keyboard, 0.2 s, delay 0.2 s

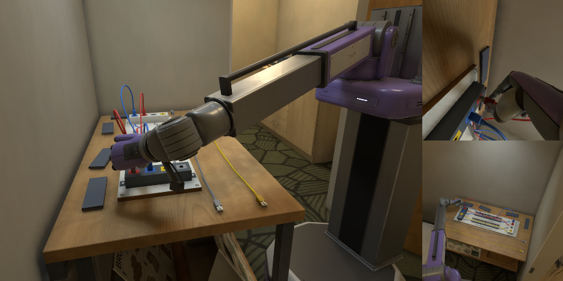R -191 289 626, -14 48 87, -98 6 -19, 0, tips 15 40 121, 16 62 122, 7 32 70, -8 29 64, -17 31 56. Base. Camera 349, 0 35 94, 100 0 0

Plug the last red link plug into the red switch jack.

> w1 thumb 0 1 -1 index 1 -2 -1
